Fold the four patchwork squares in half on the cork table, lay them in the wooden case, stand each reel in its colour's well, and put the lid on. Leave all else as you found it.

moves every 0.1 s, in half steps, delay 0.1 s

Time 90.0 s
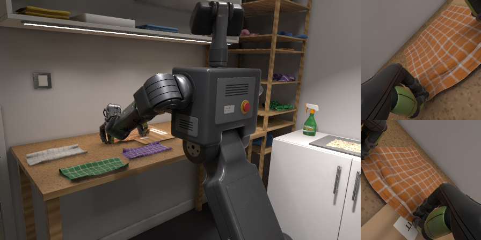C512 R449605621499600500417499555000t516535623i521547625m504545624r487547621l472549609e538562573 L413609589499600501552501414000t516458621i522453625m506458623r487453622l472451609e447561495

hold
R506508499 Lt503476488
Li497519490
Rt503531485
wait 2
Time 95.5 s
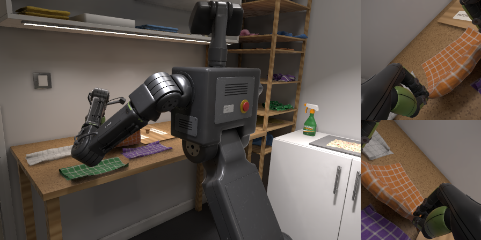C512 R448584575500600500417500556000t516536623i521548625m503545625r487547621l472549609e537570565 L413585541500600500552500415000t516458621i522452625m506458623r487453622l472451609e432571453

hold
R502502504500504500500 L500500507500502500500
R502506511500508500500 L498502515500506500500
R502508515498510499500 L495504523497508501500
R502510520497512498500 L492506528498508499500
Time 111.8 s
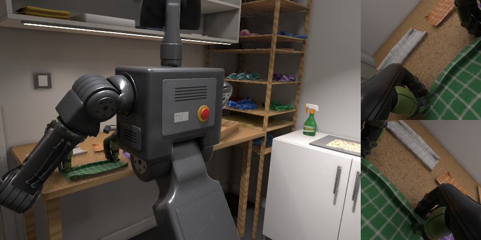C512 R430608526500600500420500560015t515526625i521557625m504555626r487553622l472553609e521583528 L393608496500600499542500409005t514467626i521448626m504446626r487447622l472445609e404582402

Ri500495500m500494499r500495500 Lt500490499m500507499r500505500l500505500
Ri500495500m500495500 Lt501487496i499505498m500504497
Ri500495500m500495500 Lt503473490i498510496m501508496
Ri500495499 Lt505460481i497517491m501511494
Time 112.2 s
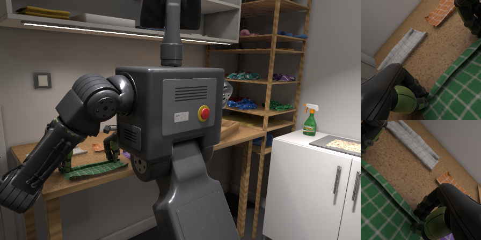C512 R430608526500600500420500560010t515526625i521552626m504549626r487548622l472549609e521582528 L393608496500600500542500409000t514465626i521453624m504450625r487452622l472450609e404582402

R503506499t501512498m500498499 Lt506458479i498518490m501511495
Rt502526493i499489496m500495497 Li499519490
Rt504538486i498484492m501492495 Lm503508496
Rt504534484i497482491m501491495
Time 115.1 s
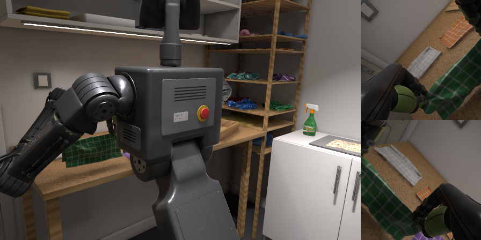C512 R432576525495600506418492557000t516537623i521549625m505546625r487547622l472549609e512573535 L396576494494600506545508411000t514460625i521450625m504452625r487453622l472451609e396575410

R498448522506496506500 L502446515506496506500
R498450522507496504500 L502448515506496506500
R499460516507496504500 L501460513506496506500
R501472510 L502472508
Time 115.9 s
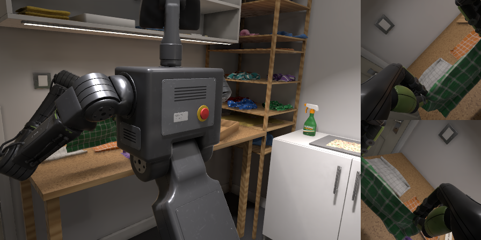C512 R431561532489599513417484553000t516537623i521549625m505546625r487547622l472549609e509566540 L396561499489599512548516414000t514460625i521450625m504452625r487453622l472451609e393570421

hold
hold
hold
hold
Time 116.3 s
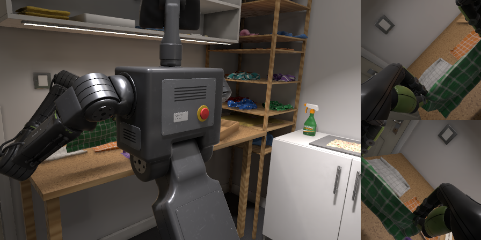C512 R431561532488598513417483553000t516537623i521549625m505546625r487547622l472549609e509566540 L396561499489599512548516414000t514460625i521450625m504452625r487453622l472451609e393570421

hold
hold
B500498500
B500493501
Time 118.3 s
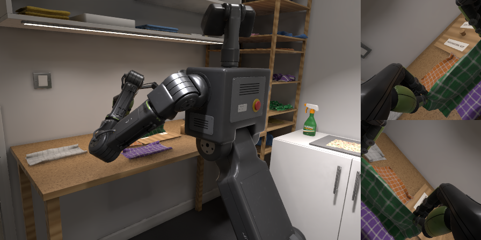C512 R480561574488599512415483550000t516537623i521549625m505546625r487547622l472549609e558566585 L447562540488599512551516416000t514460625i521450625m504452625r487453622l472451609e447570462

B498432505
B498431505
B498432505
B498433505
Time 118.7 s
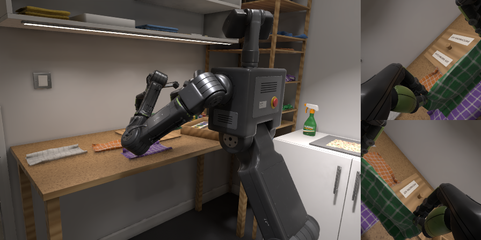C512 R502561593488599512414483549000t516537623i521549625m505546625r487547622l472549609e579566606 L468562559488599512553516417000t514460625i521450625m504452625r487453622l472451609e470570481

B498434505
B498436505
B498437504
B498439504
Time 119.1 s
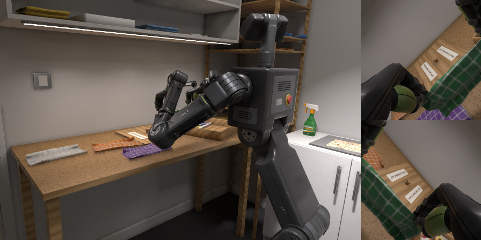C512 R522561612487598512414483547000t516537623i521549625m505546625r487547622l472549609e599566626 L489562577488599511554516417000t514460625i521450625m504452625r487453622l472451609e491570499

B498442504
B498445505
B498448504
B498454503
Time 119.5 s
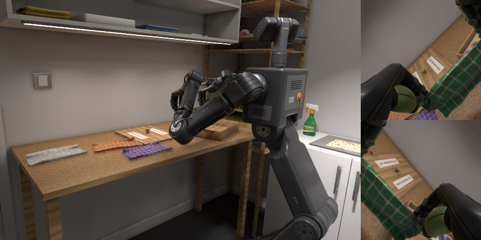C512 R540561629487599512413483546000t516537623i521549625m505546625r487547622l472549609e617566644 L508562594488599511555516418000t514460625i521450625m504452625r487453622l472451609e511570516

B498457503
B499462503
B499466503
B499472502
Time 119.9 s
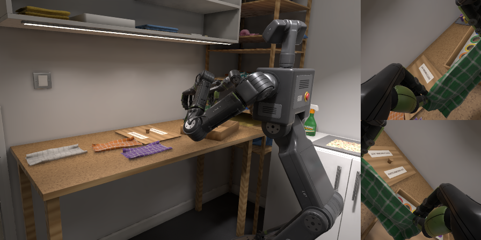C512 R553561642487598511412483545000t516537623i521549625m505546625r487547622l472549609e630566657 L521561606487599511556516419000t514460625i521450625m504452625r487453622l472451609e525570528

B499477502
B500482501
B500487501
B500493501
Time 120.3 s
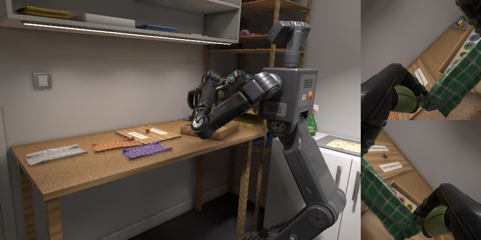C512 R560561649487598511412483545000t516537623i521549625m505546625r487547622l472549609e637566665 L528561613487599511556516419000t514460625i521450625m504452625r487453622l472451609e533570535

hold
hold
hold
hold
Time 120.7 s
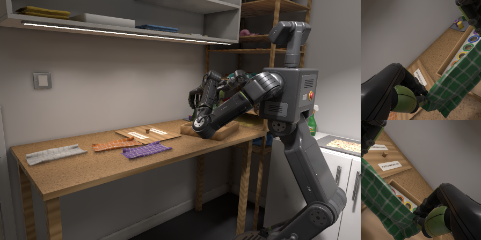C512 R561561650487599511412483545000t516537623i521549625m505546625r487547622l472549609e638566666 L529562614487599511556516419000t514460625i521450625m504452625r487453622l472451609e534570536

hold
R511498512500498500500 L515498510500498500500
R520500524500496500500 L525498520500496500500
R530500535500494500500 L537498531500494500500
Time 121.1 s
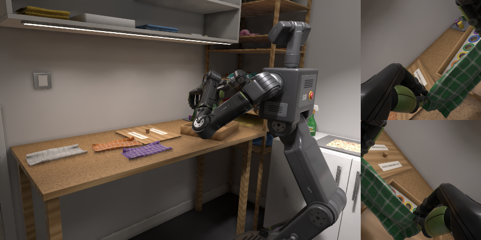C512 R561561651487599511412483544000t516537623i521549625m505546625r487547622l472549609e639566666 L530562615488599511557516419000t514460625i521450625m504452625r487453622l472451609e534570537

R536500544498492499500 L546500536498492499500
R538500548498492499500 L548500540498492499500
R536500549500492500500 L548500540500492500500
R504496500500500500500 L491496487500504500500
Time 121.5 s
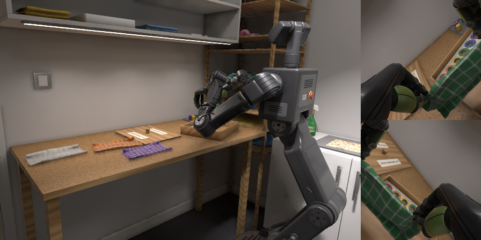C512 R566561657487599510410484541000t516537623i521549625m505546625r487547622l472549609e646567670 L538562622488599510561515422000t514460625i521450625m504452625r487453622l472451609e537570549

R503496499
hold
hold
hold
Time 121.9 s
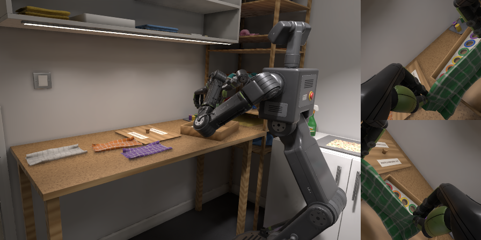C512 R566561657488599510410484541000t516537623i521549625m505546625r487547622l472549609e646567670 L537562620488599510560515421000t514460625i521450625m504452625r487453622l472451609e536570546

hold
hold
hold
hold
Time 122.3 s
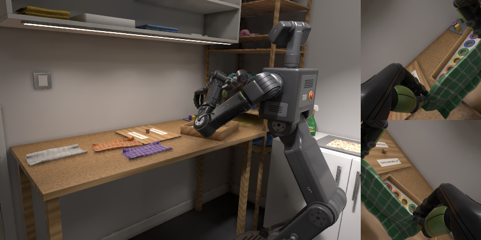C512 R566561657487599510410484541000t516537623i521549625m505546625r487547622l472549609e646567670 L537562620488599510560515421000t514460625i521450625m504452625r487453622l472451609e536570546

hold
hold
hold
hold
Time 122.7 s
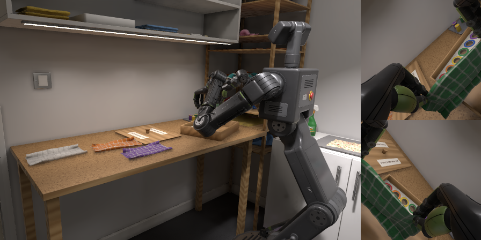C512 R566561657487599510410484541000t516537623i521549625m505546625r487547622l472549609e646567670 L537562620488599510560515421000t514460625i521450625m504452625r487453622l472451609e536570546

hold
hold
hold
B500501500
B498509496
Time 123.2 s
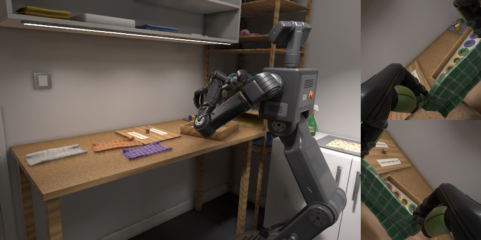C512 R566561657487599510410484541000t516537623i521549625m505546625r487547622l472549609e646567670 L537562620488599510560515421000t514460625i521450625m504452625r487453622l472451609e536570546

B495522490
B491536484
B489546481
B488551478
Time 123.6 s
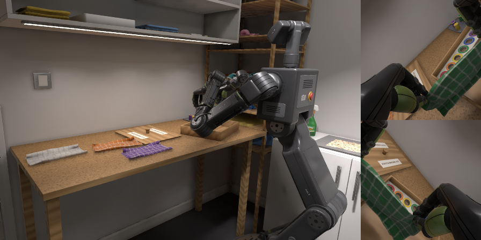C512 R564562651488599510412484544000t516537623i521549625m505546625r487547622l472549609e644566662 L534562615488599510557515419000t514460625i521450625m504452625r487453622l472451609e531570541

B488551478
B490545480
R506500509499500502500 B492535484
B495522490
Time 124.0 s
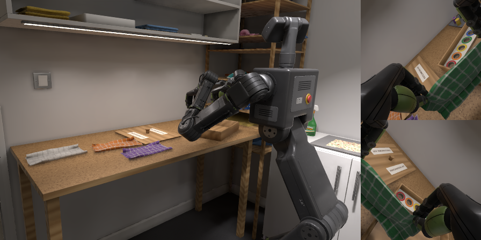C512 R557561634489599512414484549000t516537623i521549625m505546625r487547622l472549609e639567642 L525562601489599511552515416000t514460625i521450625m504452625r487453622l472451609e519570529

hold
hold
R507500504
hold
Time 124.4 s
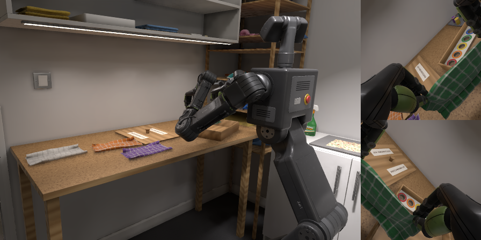C512 R557561634488599511415484550000t516537623i521549625m505546625r487547622l472549609e639567637 L525562601489599511551515415000t514460625i521450625m504452625r487453622l472451609e515570527

hold
hold
hold
hold
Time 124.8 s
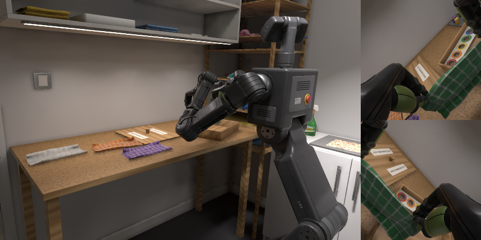C512 R557561633488599511415484550000t516537623i521549625m505546625r487547622l472549609e638567637 L524562600489599511551515415000t514460625i521450625m504452625r487453622l472451609e515570526

hold
hold
hold
R508498510500498500500 L511498509500498500500
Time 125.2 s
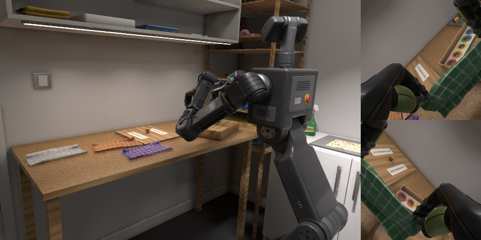C512 R557561634488599511415484550000t516537623i521549625m505546625r487547622l472549609e638567637 L524562600489599511551515415000t514460625i521450625m504452625r487453622l472451609e515570526

R516498524500496500500 L520498520500496500500
R524500541498494499500 L532498535500494500500
R529500551498492499500 L539498543498492499500
R530500554500492500500 L541498547498492499500
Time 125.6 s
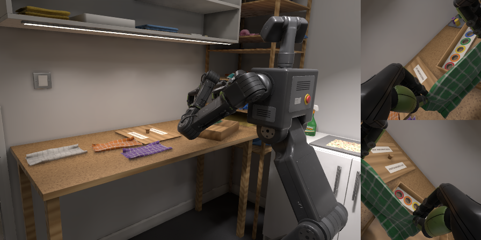C512 R561561640488599510413485547000t516537623i521549625m505546625r487547622l472549609e643566638 L529562606489599510554515417000t514460625i521450625m504452625r487453622l472451609e517570532

R531500553501492498500 L540498545500492500500e516480550
R529498551499492497500 L540500542501492498500e502466542
R527498550498492499500 L539500543499492497500e498458541
R527500550498492499500 L539498543499492497500e501454543
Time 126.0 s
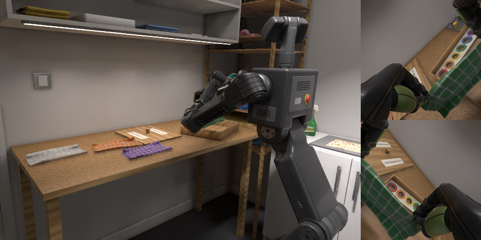C512 R567562653489599509410486542000t516537623i521549625m505546625r487547622l472549609e653565641 L538562616490599509559513420000t514460625i521450625m504452625r487453622l472451609e521565543

R527500550501492498500 L539498543500492500500e503452544
R528498553501492498500 L539500543500492500500e506450544
R529500551499492497500 L539500543499492497500e511452542
R527498550498492499500 L537498542499492497500e515450543
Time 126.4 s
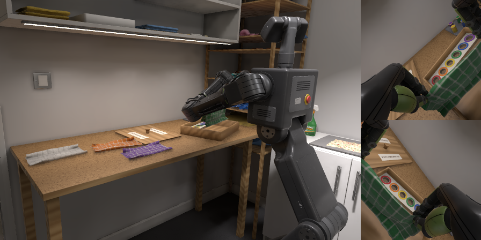C512 R573562665490599507408488536000t516537623i521549625m505546625r487547622l472549609e660562642 L547563627489599507564512424000t514460625i521450625m504452625r487453622l472451609e522555553

R527500550498492499500 L537498542499492497500e518448542
R527502550501490498500 L538502541501490498500e522450540
R528508546501492498500 L538508538501492498500e526454538
R526524533498494496500 L535524527498494496500e521464527
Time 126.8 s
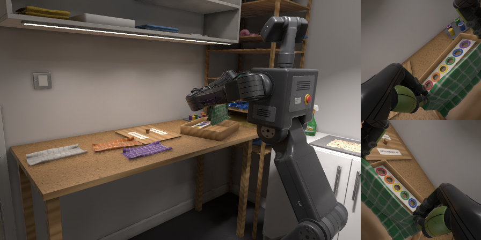C512 R580563676490599506405489530000t516537623i521549625m505546625r487547622l472549609e665559643 L555564637490599506570511429000t514460625i521450625m504452625r487453622l472451609e526543563

R523540519497496493500 L529540514497496493500e510478514
R518550505497498493500 L521548501497498493500e501482506
R514552492497500493500 L513552491497500493500e494490498
R509542489499500494500 L508542491499500494500e497500498
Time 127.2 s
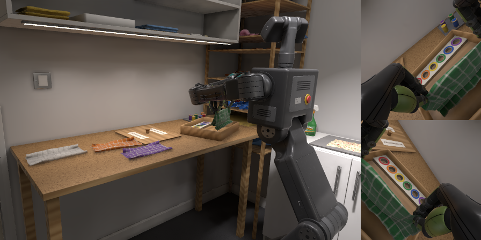C512 R585573680494600503404494528000t516537623i521549625m505546625r487547622l472549609e669560642 L561573640494600503572506431000t514460625i521450626m504452625r487453622l472451609e528537567

R505528492499500494500 L507528493499500494500
R503512495 L503512495
R502502497 L500502496
hold
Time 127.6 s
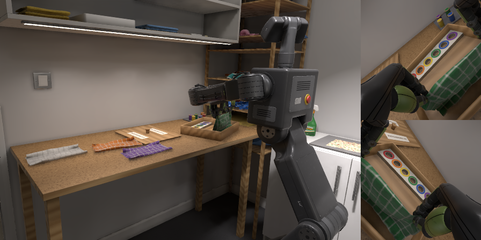C512 R586579679497600502404497528000t516537623i521549625m505546625r487547622l472549609e670563641 L562579639497600502572503430000t514460625i521450626m504452625r487453622l472451609e528538566

hold
hold
hold
R498496496 L498498496
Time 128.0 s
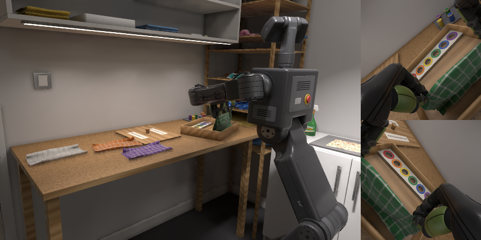C512 R586578679497600502404497528000t516537623i521549625m505546625r487547622l472549609e671563641 L563579639497600502572503430000t514460625i521450626m504452625r487453622l472451609e528538566

L496498495
R498498496
hold
hold
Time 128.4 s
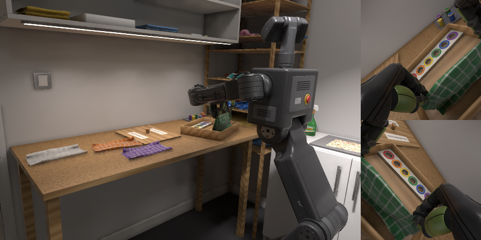C512 R586578679497600502404497528000t516537623i521549625m505546625r487547622l472549609e670563641 L562579639497600502572503430000t514460625i521450626m504452625r487453622l472451609e527538565

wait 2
R496500500 L494502498
R489506502498500499500 L489506502498500499500
R482510505498500496500 L481512507498500496500
R479514508498500496500 L479514508498500496500
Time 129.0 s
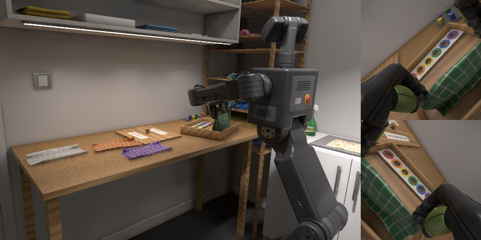C512 R584580680498600501404498528000t516537623i521549625m505546625r487547622l472549609e669563641 L561580640498600501572502430000t514460625i521450626m504452625r487453622l472451609e527539565

R476516508498500496500 L476516508498500496500
R477516509 L479516508498500496500
R479514508499500497500 L480516509499500494500
R479516508498500496500 L480516509
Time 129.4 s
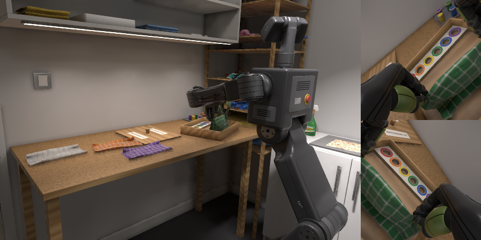C512 R579584683500600499404501528000t516537623i521549625m505546625r487547622l472549609e663563642 L556584642501600499572498430000t514460625i521450626m504452625r487453622l472451609e526540564

R479516508498500496500 L479516508499500497500
R479516508499500494500 L477518509498500496500
R480516509499500494500 L479518508498500496500
R480518509498500496500 L480518509499500494500
